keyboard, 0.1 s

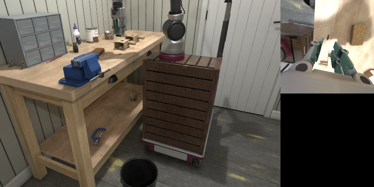R -141 239 1341, 1 100 0, -86 1 51, 34. Camera 1277, 0 47 89, 100 0 0

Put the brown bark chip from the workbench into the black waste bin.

> f17 w3
